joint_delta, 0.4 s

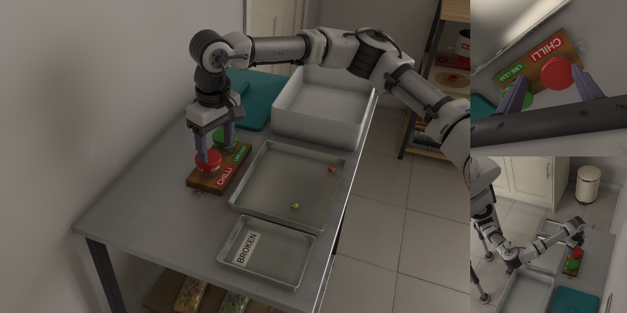R joints 23 102 -81 91 -78 99 -110, 734 211 85, 0 -1 -100, 1 100 -1, 68. Torso joints 505. Base. Camera 224 698 616, 54 -58 -62, -74 -68 -1

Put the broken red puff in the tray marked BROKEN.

R676510542715553481444453 B500500500
